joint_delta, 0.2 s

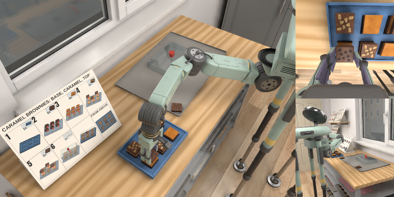R joints -23 107 -92 68 -74 94 -77, 558 524 82, 0 0 -100, -20 -98 0, 49. Torso joints 610. Base. Camera 340 1008 989, 29 -61 -74, -90 -43 0

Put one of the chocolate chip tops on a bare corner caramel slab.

R500497498499498497499496 B500500500
